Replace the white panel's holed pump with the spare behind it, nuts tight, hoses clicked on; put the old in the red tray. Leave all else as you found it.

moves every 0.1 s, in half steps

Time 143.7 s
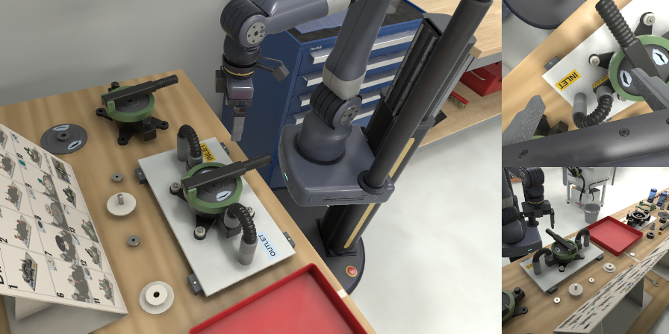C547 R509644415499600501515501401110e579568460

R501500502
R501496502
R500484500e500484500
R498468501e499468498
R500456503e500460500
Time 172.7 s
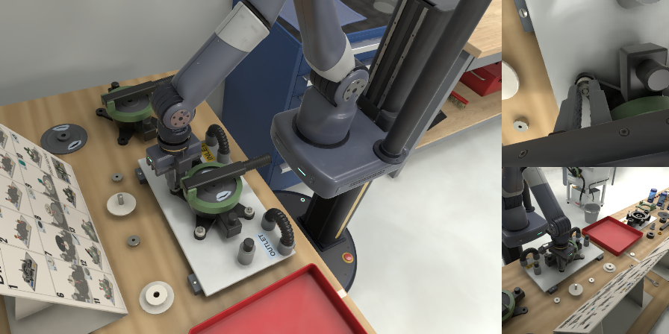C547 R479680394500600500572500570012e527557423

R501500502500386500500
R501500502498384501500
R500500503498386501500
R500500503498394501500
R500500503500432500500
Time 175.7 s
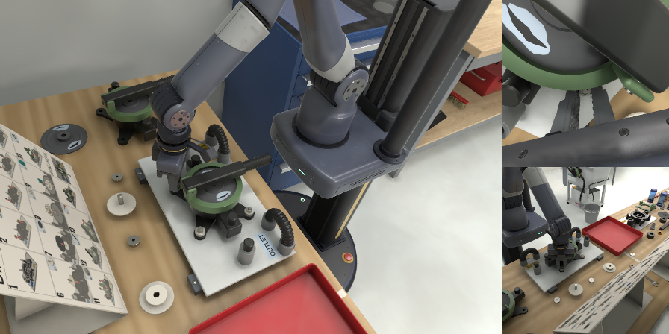C547 R479680394500600500477500403017e527557423

R500500503500614500500
R501500502500614500500
R501500502502616499500
R501498502502616499500
R501498502500616500500
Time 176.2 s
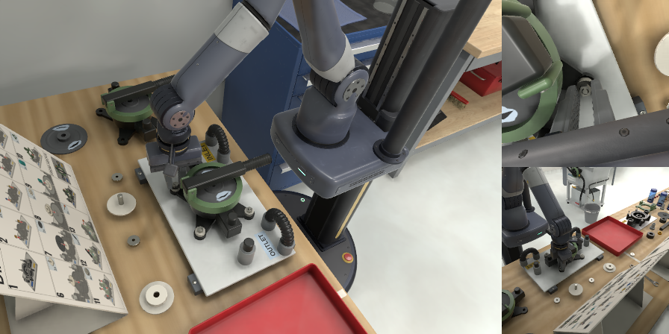C547 R479680394500600500403500475017e527557423

R501498502500614500500
R501500502500588500491
R500500500500544500500
hold
hold
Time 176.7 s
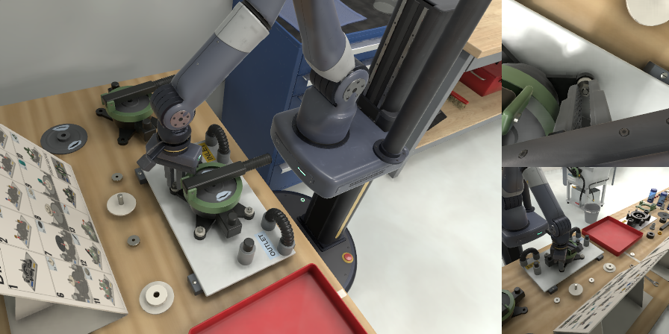C547 R479680394500600500403500526012e527557423

R500498503500474500496
R500498503498428501500
R501498502498396501500
R501498502498384501500
R501498502500386500500
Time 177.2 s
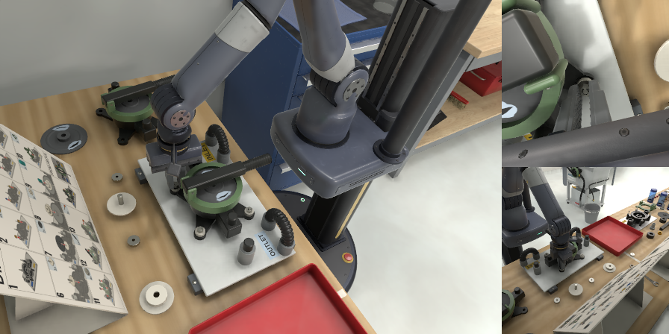C547 R479680394500600500409500458012e527557423

R501498502500386500500
R501498502498382501500
R501498502498386501500
R501498502498384501500
R501498502500386500500
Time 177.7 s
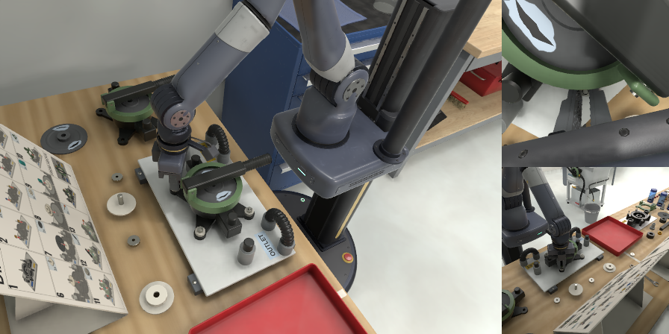C547 R479680394500600500505500400012e527557423

R501498502500386500500
R500498503498384501500
R500498503498384501500
R500498503498386501500
R501498502501386502500
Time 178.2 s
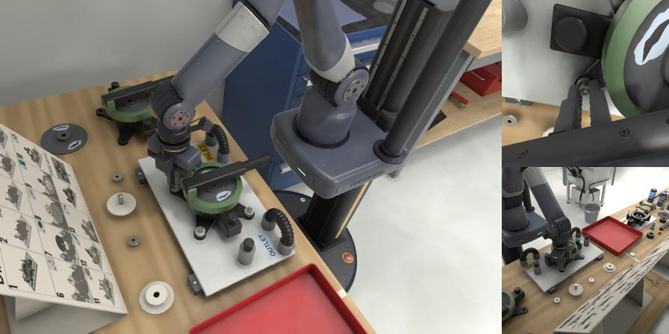C547 R479680394500600499591499458012e527557423

R501498502501386502500
R501498502498384501500
R500498503498384501500
R500498503498384501500
R500498503500384500500
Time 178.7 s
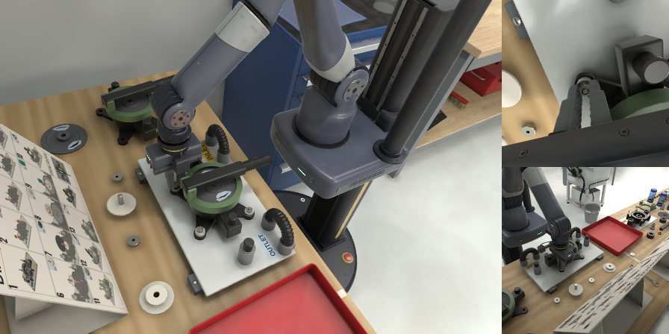C547 R479680394500600500585500553012e527557423

R500498503500384500500
R500498503498386501500
R500498503498386501500
R500498503500384503500
R500498503500410503510
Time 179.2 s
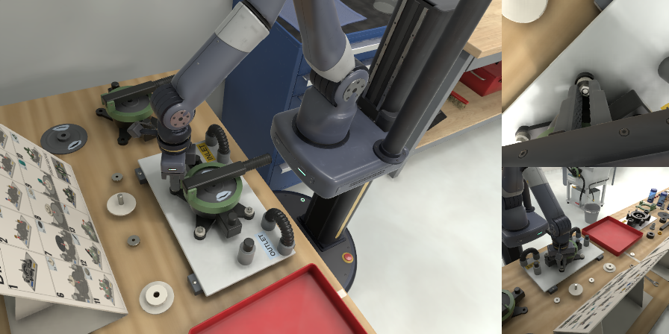C547 R479680394500600500485500599012e527557423

R500498503498456501505
hold
R501500502500500500500
R503500500500526500500
R500500500500572500500
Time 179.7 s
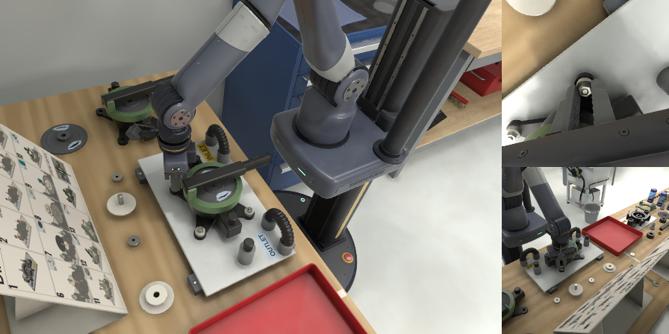C547 R479680394500600499488501599017e527557423

R500498500502604499500
R501498502502616499500
R501500502500618500500
R501500502500616500500
R501500502502616499500
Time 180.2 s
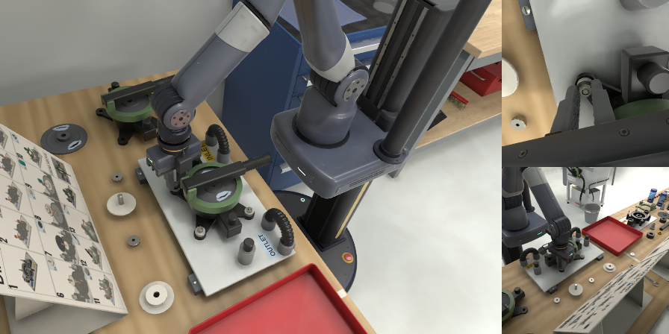C547 R479680394500600500582500557017e527557423

R501498502502614499500
R501498502500616500500
R501498502500616500500
R501500502500614500500
R501500502500616500500
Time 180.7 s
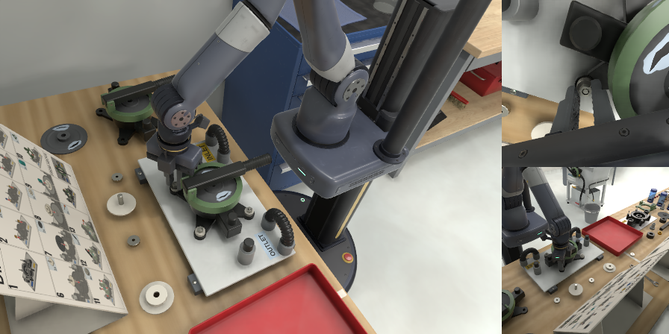C547 R479680394500600500588500453017e527557423

R501498502500614500500
R501498502502614499500
R501500502500614497500
R498500501500616500500
R498498501500616500500
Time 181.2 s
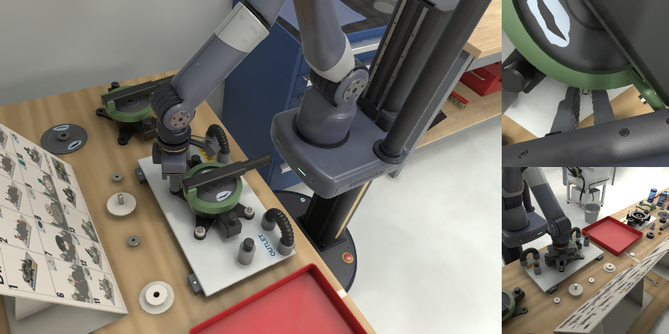C547 R479680394500600500499500400017e527557423

R501498502500614500500
R501498502500614500500
R501500502500614500500
R501500502500614500500
R501500502500616500500
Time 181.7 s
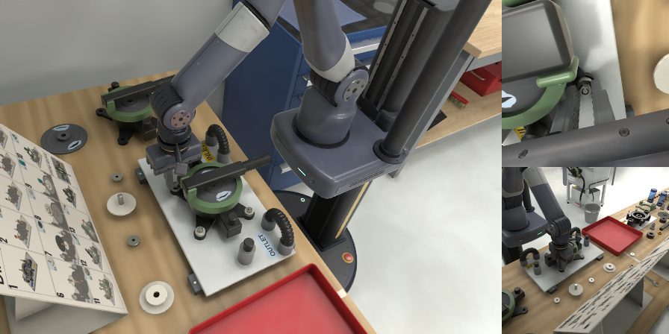C547 R479680394500600500411500455017e527557423

R501498502500616500500
R501498502500614500500
R501498502500588500491
R501500502500542500500
hold
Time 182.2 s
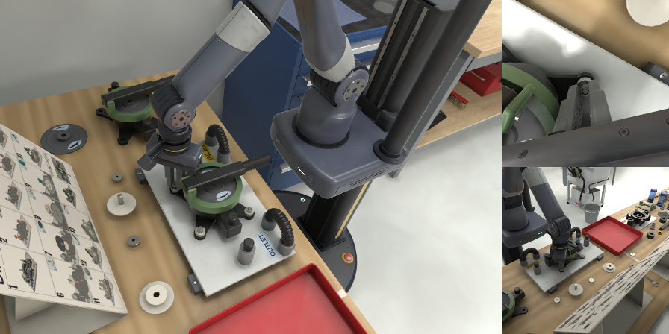C547 R479680394500600500403500526013e527557423

hold
hold
R500500500500500500496
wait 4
R501500502500452500500
R501500502500402500500
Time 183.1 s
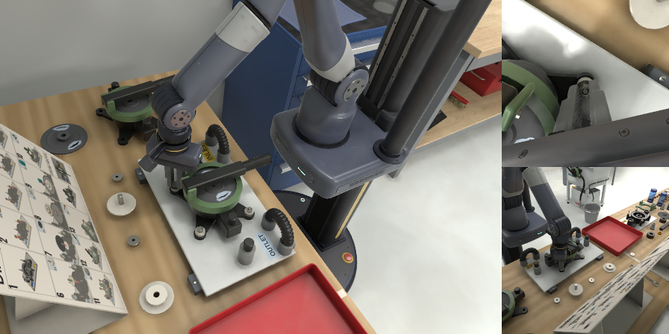C547 R479680394500600500401500512012e527557423

R501500502500386500500
R501500502498384501500
R501500502498386501500
R501500502500386500500
R501500502500386500500
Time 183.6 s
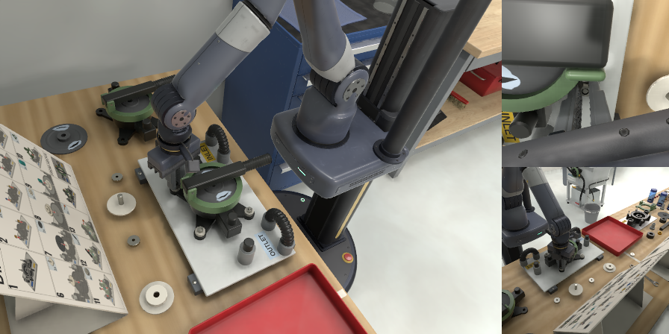C547 R479680394500600500435500424012e527557423

R501500502500386500500
R501500502500386500500
R501500502500386500500
R501500502500386500500
R501500502500386500500
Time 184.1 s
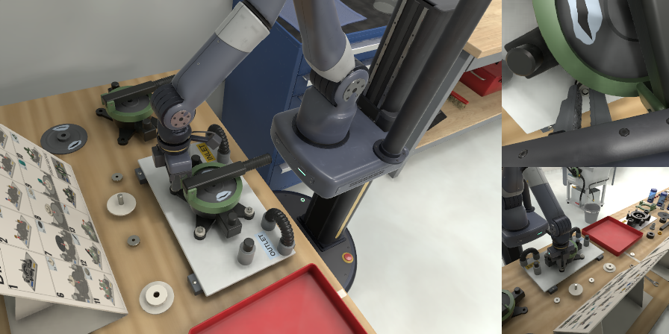C547 R479680394500600500547500412012e527557423

R501500502498386501500
R501500502498384501500
R500500503500386500500
R500500503500386500500
R500500503500384500500
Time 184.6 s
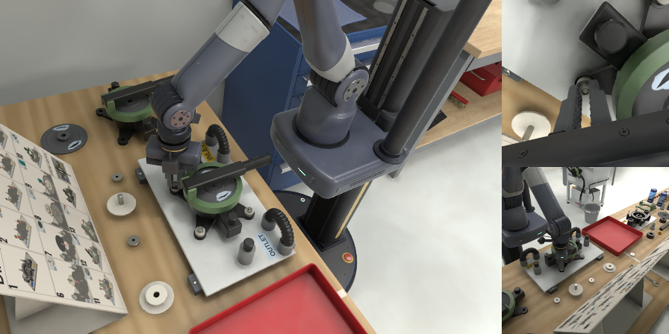C547 R479680394500600500600500501012e527557423

R500500503498386501500
R500500503498384501500
R500500503500386503500
R500500503500384503500
R500500503500386500500
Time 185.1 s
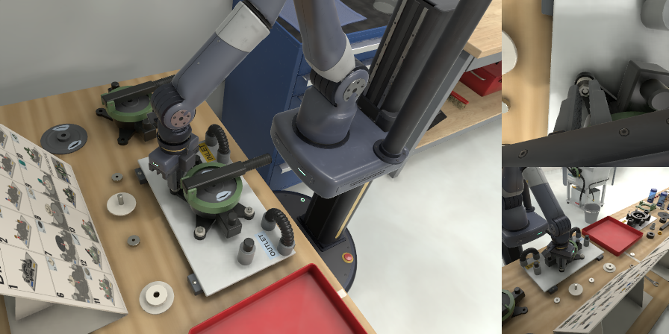C547 R479680394500600500546500589012e527557423

R500500503500384500500
R500500503498392501510
R500500503498432501505
R500500503500476500500
R500498500
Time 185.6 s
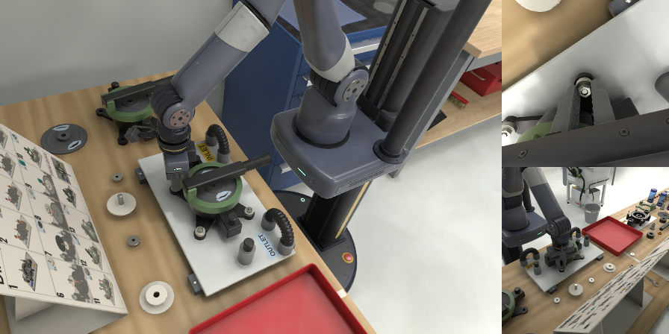C547 R479680394501600500474500597017e527557423

R500498500500508500500
R501498502501548502500
R501498502501592502500
R500498500500612500500
R501500502500616500500
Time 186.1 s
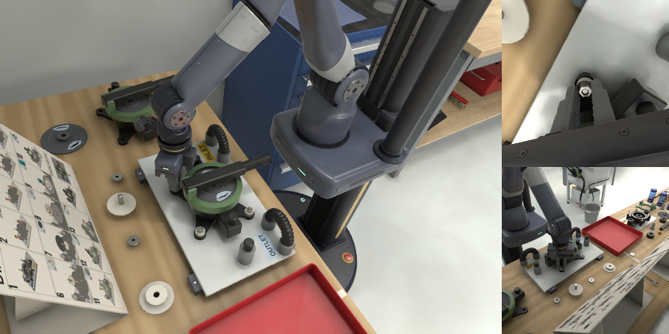C547 R479680394500600500520500598017e527557423

R501500502500616500500
R501498502500616500500
R501498502500616500500
R501500502500616500500
R501500502500616500500
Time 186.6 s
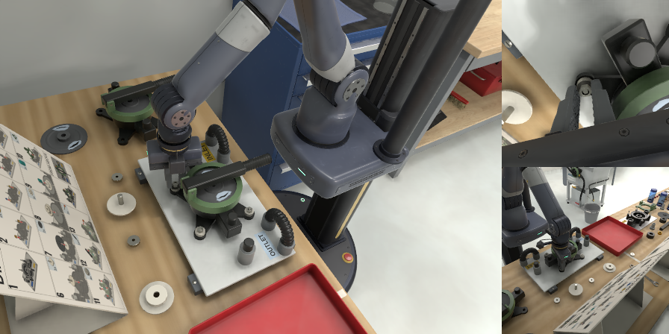C547 R479680394500600500599500516017e527557423

R501500502502612499500
R501498502500616497500
R500498500500614500500
R498498501500616500500
R501500502500618500500
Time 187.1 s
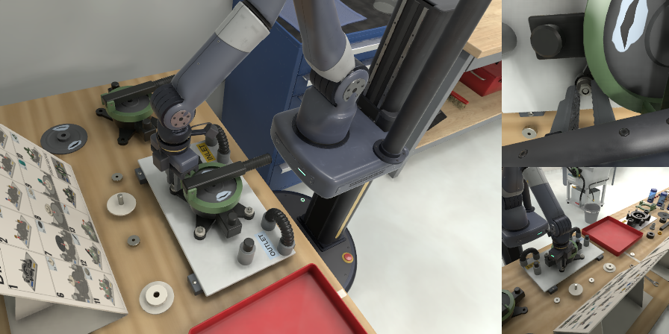C547 R479680394500600500561500421017e527557423

R501500502500616500500
R501498502500616500500
R501498502500614500500
R501498502500616500500
R501500502500616500500
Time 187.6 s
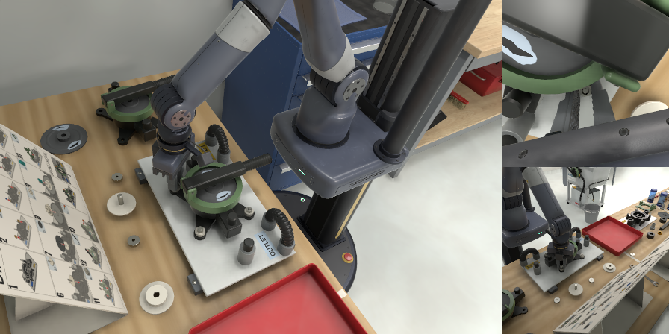C547 R479680394500600500468500405017e527557423

R501500502500616500500
R501500502499614498500
R501498502499616498500
R500498503502616499500
R500498500502606499491
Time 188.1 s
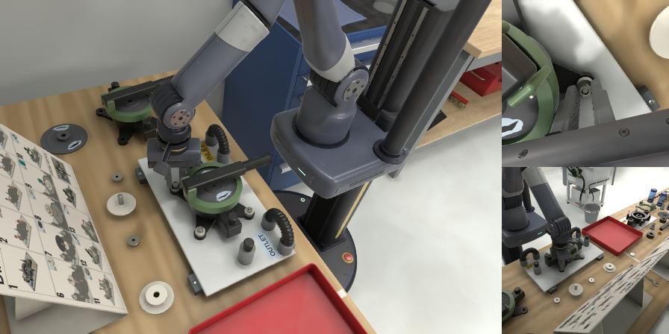C547 R479680394500600500401500485017e527557423

R500500500500568500500
hold
R500498503500504500500
R500498503500492500500
R500498503500452503496
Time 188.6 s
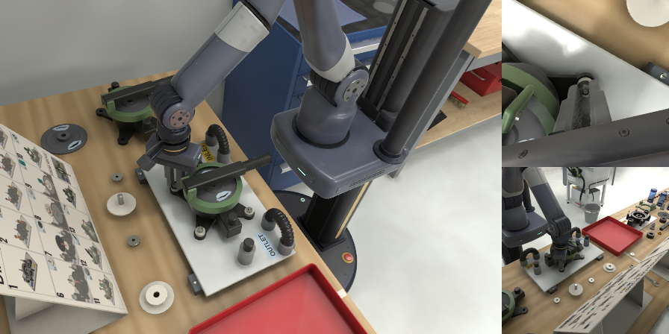C547 R479680394501600500403501524012e527557423

R500498503500408503500
R500498503500386500500
R500498503500384500500
R500498503498384501500
R500498503498384501500
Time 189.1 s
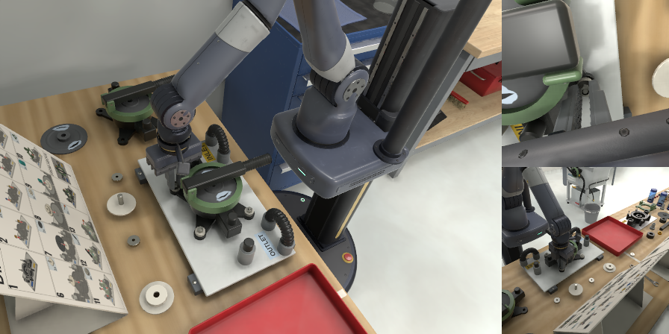C547 R479680394500600500420500441012e527557423

R500498503500384500500
R500498503501382502500
R500498503500382503500
R500498503498384501500
R500498503500388500500
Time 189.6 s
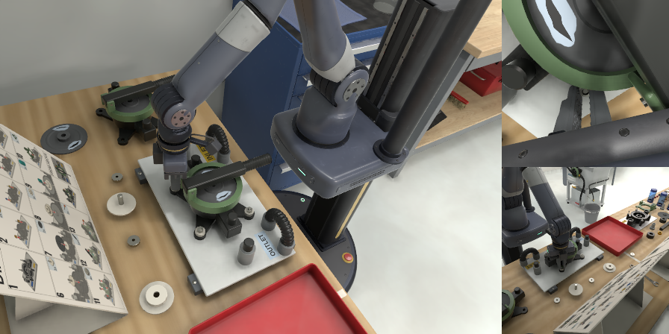C547 R479680394500600500526500403012e527557423

R500498503500384500500
R500498503498384501500
R498498501498384501500
R498498501500384503500
R500496503500386503500
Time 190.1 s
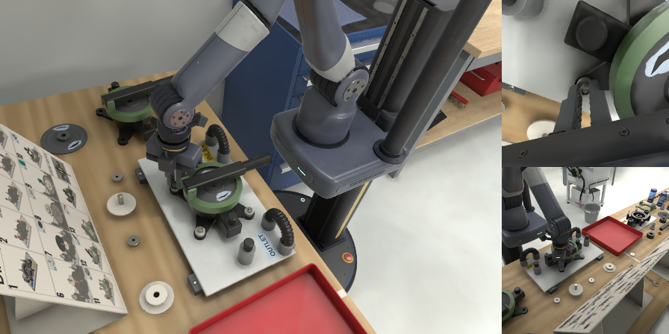C547 R479680394501600500595499468012e527557423

R501496502498384501500
R501496502500384500500
R501496502501384502500
R501496502498384501500
R501496502498386501500
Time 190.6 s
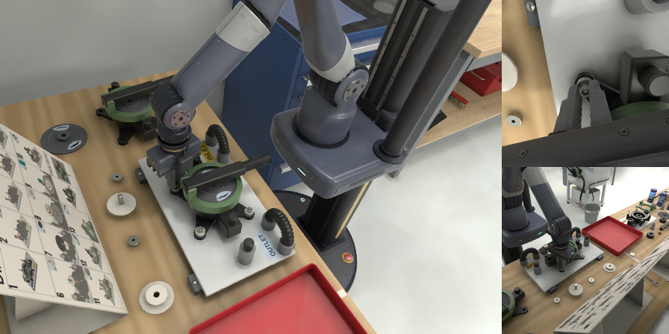C547 R479680394500600500572500570012e527557423

R501496502498384501500
R501496502498386501500
R501500502500394500500
R500500503500432500500
hold
